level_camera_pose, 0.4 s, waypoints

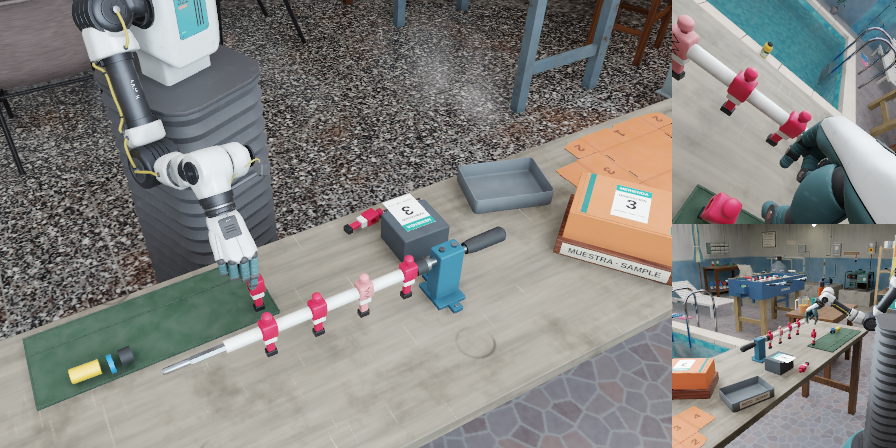R -191 907 863, 0 100 0, 46 0 -89, 24, tips 15 20 124, 15 74 126, 6 44 73, -10 42 64, -22 40 57. Base. Camera 1060, -1 67 74, 100 2 0
R452727466500600500546500411024t500500500i500500500m500500500r500500500l500500500 B500500500

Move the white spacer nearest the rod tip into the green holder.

R452723438500600500546501411022i500499500r500499502l501500503
